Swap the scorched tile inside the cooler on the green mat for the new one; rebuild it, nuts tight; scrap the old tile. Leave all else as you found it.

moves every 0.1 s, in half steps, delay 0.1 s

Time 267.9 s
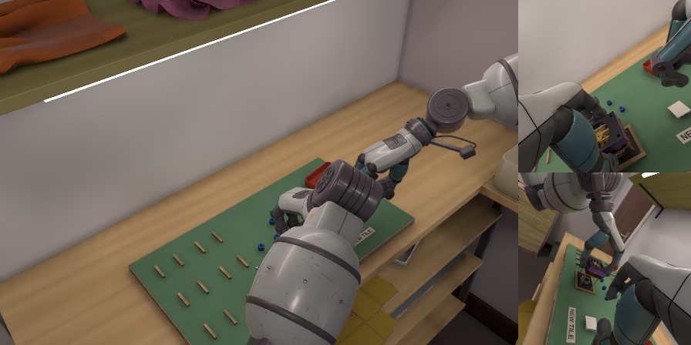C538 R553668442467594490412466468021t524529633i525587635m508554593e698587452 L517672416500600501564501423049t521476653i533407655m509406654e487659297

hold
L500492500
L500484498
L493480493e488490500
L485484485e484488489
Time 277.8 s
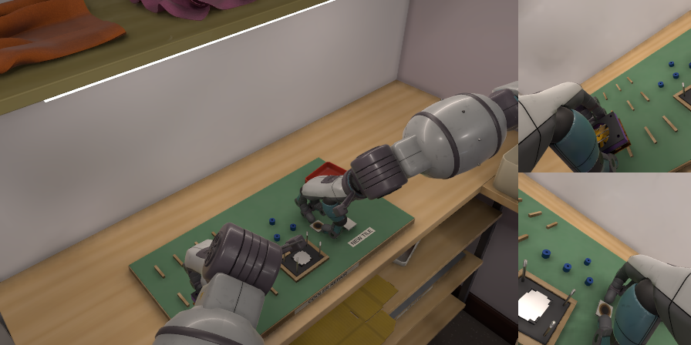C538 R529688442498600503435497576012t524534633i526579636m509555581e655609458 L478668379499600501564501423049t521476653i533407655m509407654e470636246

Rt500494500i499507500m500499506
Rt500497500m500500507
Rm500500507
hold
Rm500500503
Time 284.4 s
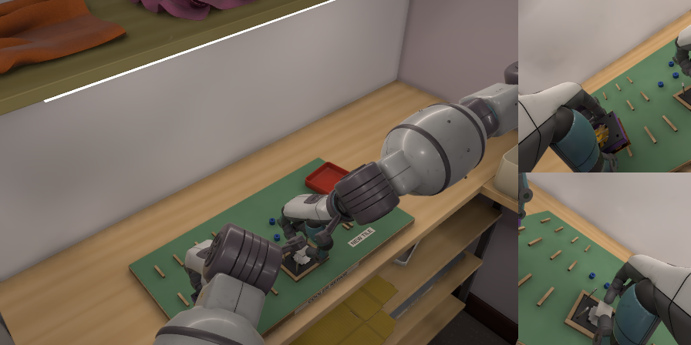C538 R518680418498600502435497576010t524535634i527577636m509555582e635612456 L478668379499600501564501423049t522476653i533407655m509407655e470636246

R500520500
hold
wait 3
R500500500
R498502498
R498504498
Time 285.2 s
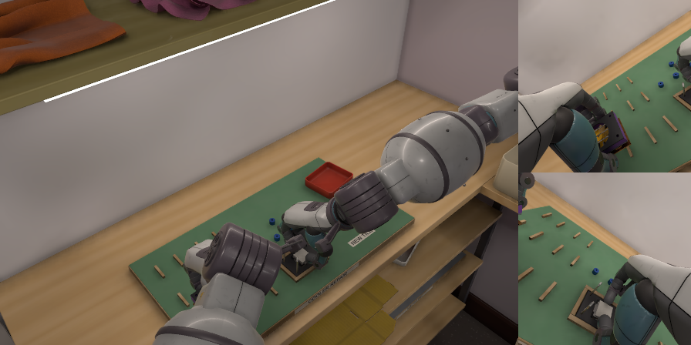C538 R518684418498600502435497576010t524535634i527577636m509555582e636614456 L478668379499600501564501423049t522476653i533407655m509407655e470636246

R500504500
R500504500
R500504500
R500504500 Lt500488498
R502504500
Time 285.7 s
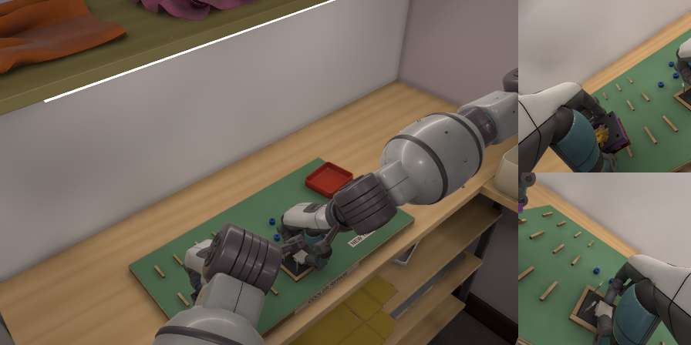C538 R518685417498600502435497576010t524535634i527577636m509555582e635615455 L478668379499600501564501423049t522476653i533407655m509407655e470636246

Rt501504498i500496499m500501499
hold
hold
R500502500t501503499i501497499
Rt500501500i500499500
Rt500499500i500501500
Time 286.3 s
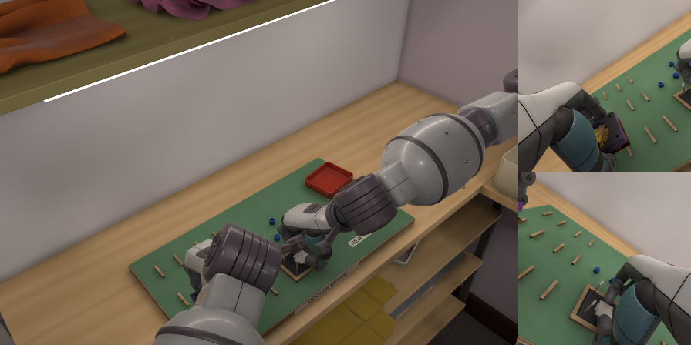C538 R518685417498600503435497576011t525535634i526577636m509556581e635615455 L478668378499600501564501423049t521476653i533407655m509406655e470636246

hold
Rt500498500i500502500
hold
Rt500496500i499504500
Rt500493501i499510500m500499504
Rt499491502i498512500m500499507
Rt499497500i499507500m500499509
Rt500502499i500501500m500500507
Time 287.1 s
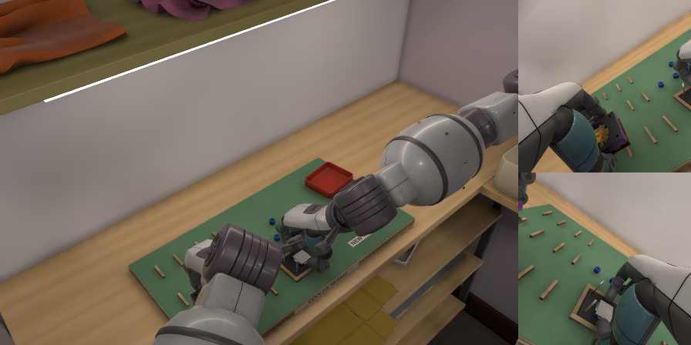C538 R518685417498600502435497576023t524527635i525586635m509555584e635615455 L478668379499600501564501423049t521476653i533407655m509406655e470636246

Rm500500505
hold
hold
Rm500500501e504510497
Re512534488
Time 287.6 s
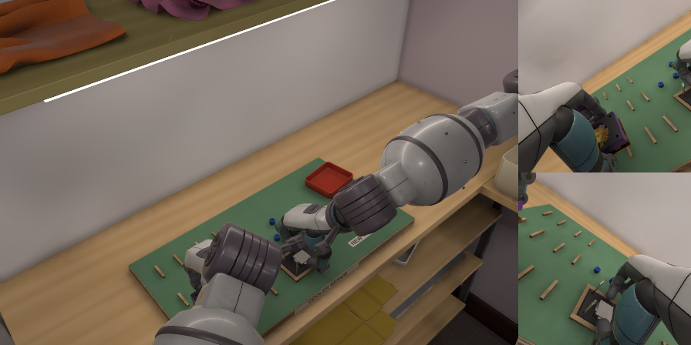C538 R518685417498600502435497576021t524529634i525588635m509554592e635615455 L478668379499600501564501423049t521476653i533407655m509406655e470636246

Re520554478 Lt502488498m500505498
Re523562471
Re521562470
R500502498e520564468
Re518564466
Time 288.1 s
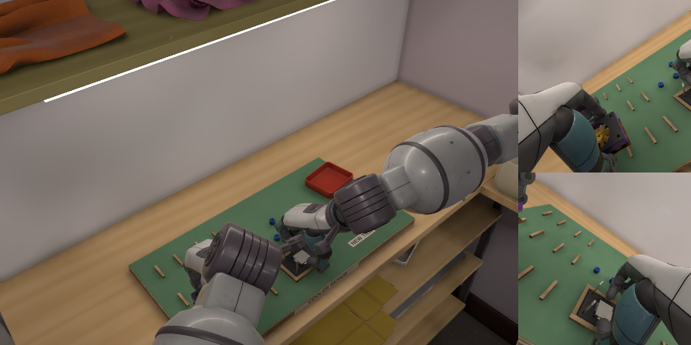C538 R518685418498600502435497576021t524529634i525587635m509554593e640627450 L478668379499600501564501423049t522476653i533407655m509407654e470636246

Re517562462
R500500500e517562460
Re514560458
Re512560457
Re509558453
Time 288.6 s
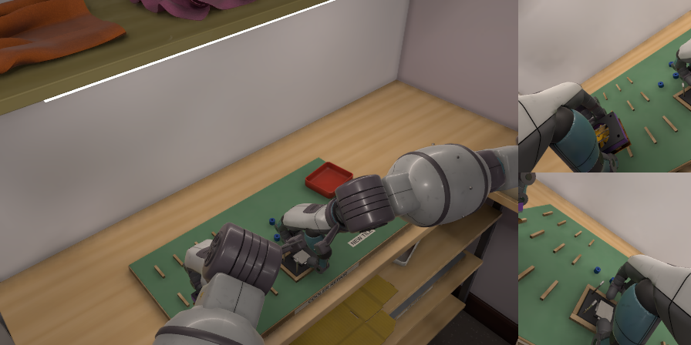C538 R518685417498600502435497576021t524529634i525587635m509554593e644642441 L478668379499600501564501423049t522476653i533407655m509407654e470636246

Re509558451
Re506558448
Re506558446
Re503554444
R500500498e501552441
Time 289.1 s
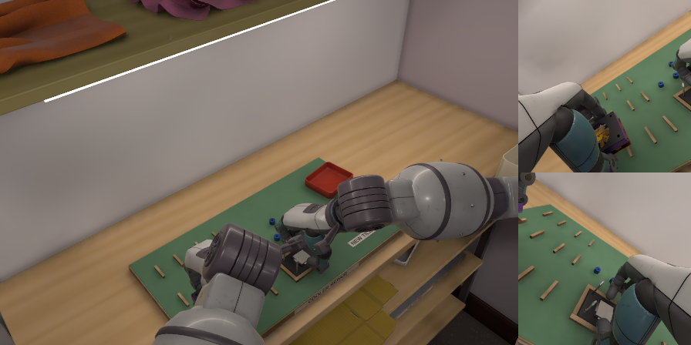C538 R518685417498600502435497576021t524529634i525587635m509554593e646656428 L478668379499600501564501423049t522476653i533407655m509407654e470636246

Re500552439
Re498552435
R498500498502498502500e495550434
Re493548432
R500500500e491544431
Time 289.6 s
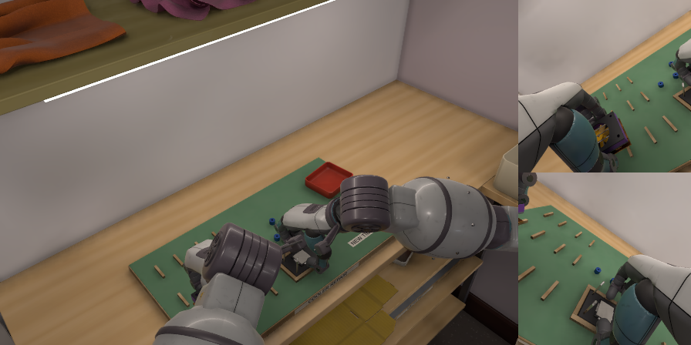C538 R518685417498600502435497576021t524529634i525587635m509554593e645669413 L478668379499600501564501423049t522476653i533407655m509407654e470636246

Re486542427
Re483540426
Re481538422
Ri500499500e479534423
R500482498t499504500i500496500e475520444
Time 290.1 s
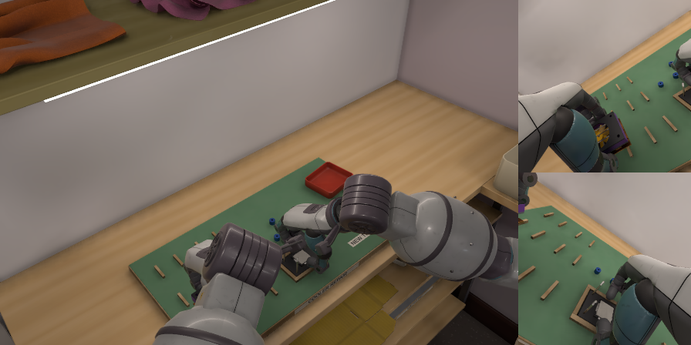C538 R518685417498600502435497576021t524529634i525587635m509554593e642680395 L478668379499600501564501423049t522476653i533407655m509407654e470637246

R502454498t500505500i501495500
R502434500502502500500i501495500
R502438502i500496500
R507452503500496500500i500497500
R516466509501484504500t500502500
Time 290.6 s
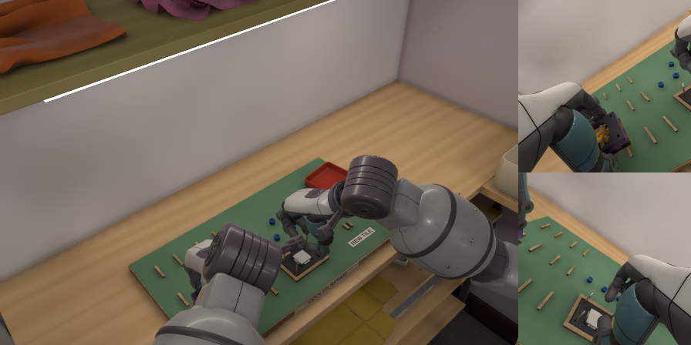C538 R518674417497600503435496576013t524534634i526581635m509554593e635681389 L478668379499600501564501423049t522476653i533407655m509407654e470636246

R532482520502470508500t500499500
R549494533502454512500t500501499i500497499m500500498
R561496543503444516500i500500499m499500500
R568496548503436518500i500499500m499500500
R571496549504434520500t500501500i500501500m500500501
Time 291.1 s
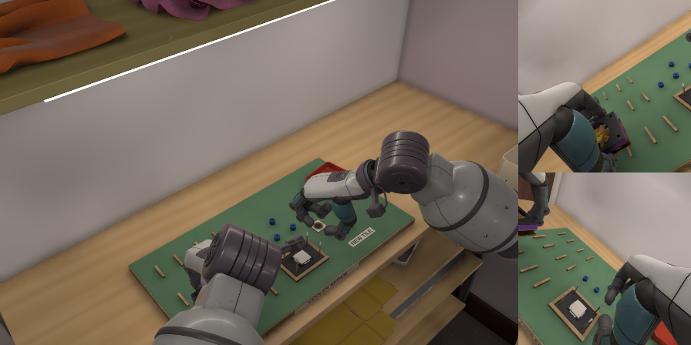C538 R528670424488599504414488550011t524536633i526579635m508554592e652678398 L478668379500600501564501423049t522476653i533407655m509407654e470636246

R571496549504432520500i500501501
R569498550502432520500 L505500503
R569496552502432520500 L510500508
R500500498500500500500 L502498502
hold
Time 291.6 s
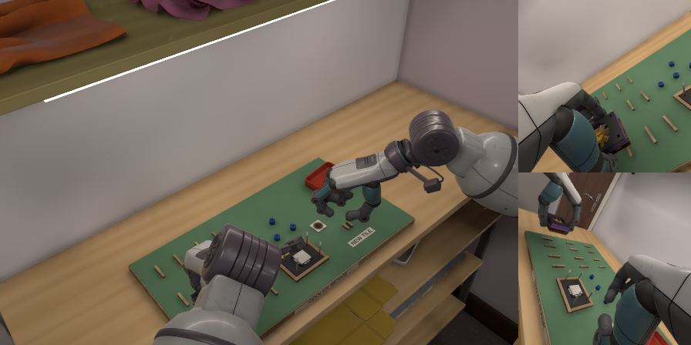C538 R537669431478598500403478513011t524536633i526580636m508554593e679666410 L478668379500600501564501423049t522476653i533408655m509407654e470637247

hold
R507502507
hold
R505500503
Re491512487
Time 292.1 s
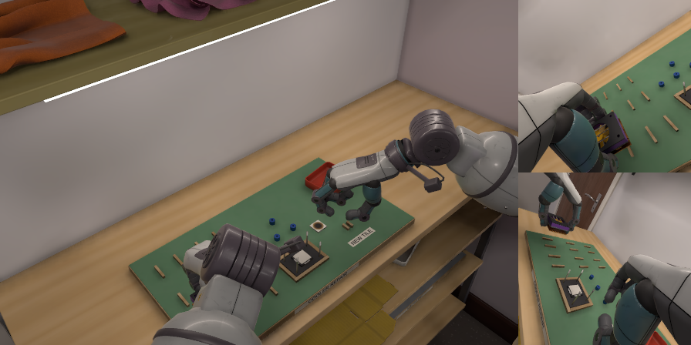C538 R538669431478598501403478512011t524536633i526580636m508554593e679666410 L477668378500600501564501423049t522476653i533408655m509407654e470637247

Re486520478
Re484522472
hold
Lt500488498i500508498m500504499
hold
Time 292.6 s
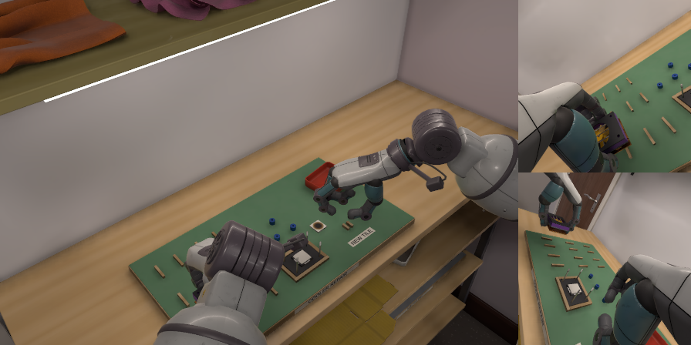C538 R539669431478597500403478513011t524536633i526580636m508554593e676669406 L478667379499600501564501423049t522476653i533408655m509407654e470636247

hold
R490478510
R479456518
R467434527
R463430528
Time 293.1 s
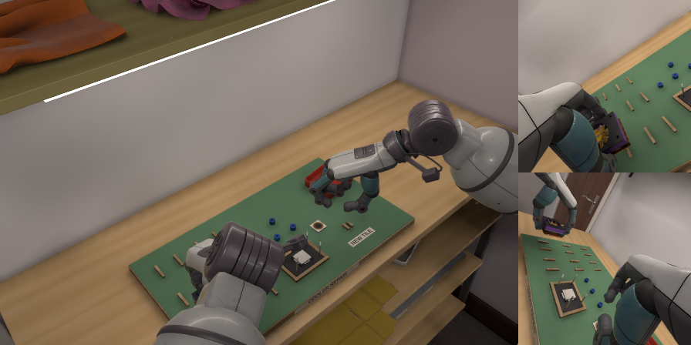C538 R536663433478597501403478513011t524536633i526580636m508554593e673668409 L478667379499600501564501423049t521477653i534408654m509407654e470636247

R463426530
R468434527
R481458516
hold
R500500500
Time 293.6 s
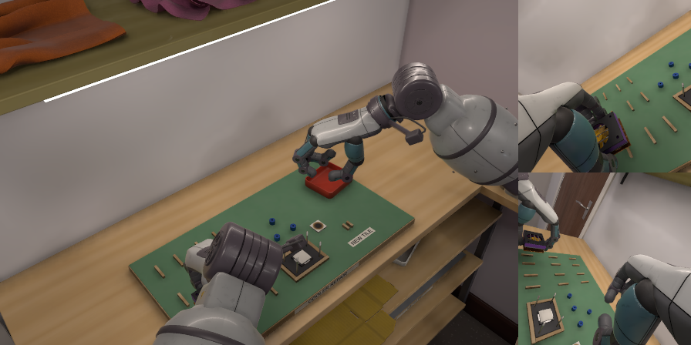C538 R528649439478598500403478513011t524536633i526580636m508554593e660663420 L478668379499600501564501423049t521477653i534408654m509407654e470636247

Lt502488499
hold
hold
R499500496500496500500
R496502491502490502500e506492509
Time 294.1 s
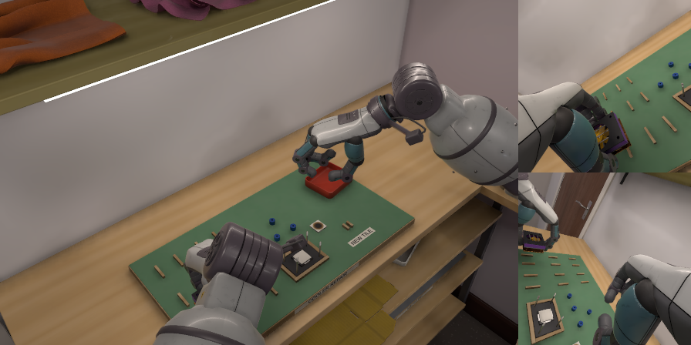C538 R528649439478598500403478512011t524536633i526580636m508554593e659663420 L478668379499600501564501423049t521477654i534408654m509407654e470636247

R495504485504484501500e512482518
R494506481506480501500e520472529
R495508476504474501500e525462536
R499516472504470501500e532456541
R502518471505466503500e539446545
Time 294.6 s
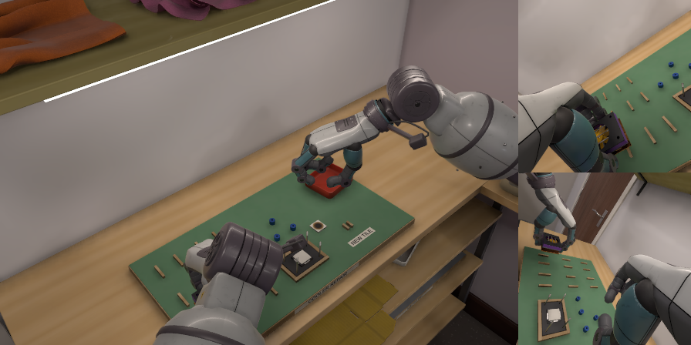C538 R527651434477597501403477495011t524536633i526580636m508554593e663658425 L478668379499600501564501423049t521477654i534408654m509407654e470636247

R508522470503466504500e546438546
R515524475499466504500e550432547
R525528481497470505500e554428545 Lt502487498m499504500
R533532490495474505500e559424541
R538530499495478505500e560420537
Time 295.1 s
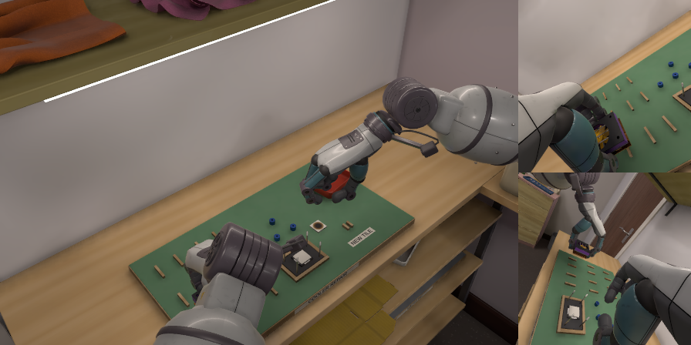C538 R530657428475597496408475468010t524536633i526580636m508554593e674643436 L478668379499600501564501423049t521477654i534408654m509407655e470637247

R543530510493484505500e561418531
R546530517493490505500e560420525
R550526525493496505500e559424519
R551524531493500503500e556430514
R548522537493504503500e551436508
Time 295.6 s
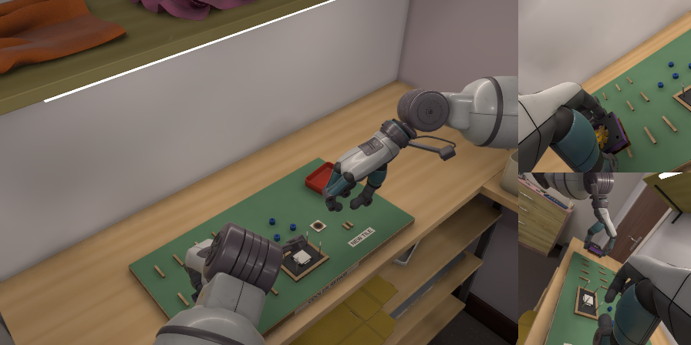C538 R541664431472595490413470461010t524536633i526580636m508554593e689623444 L478668379499600501564501423049t521477654i534408654m509407655e470636247

R545518540494506503500e545442503
R542518537496508503500e541450500
R535512532498508502500e535460499
R527512525498506502500e526470499
R518506519500504502500e516480499
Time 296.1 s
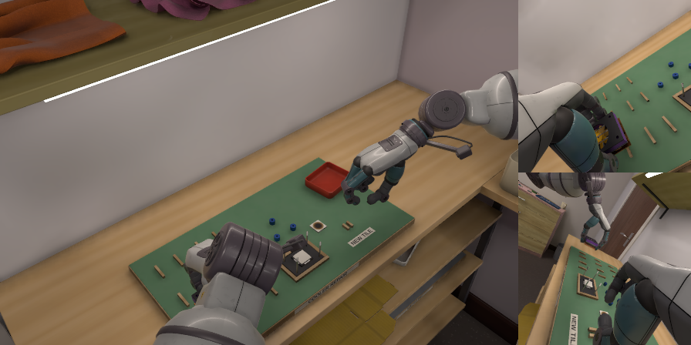C538 R551668440469594488412466467010t524536633i526580636m508554593e700609445 L478668379499600501564501423049t521477654i534408654m509407655e470636247

R510502510
R504502501500502500500
hold
R500500500
hold
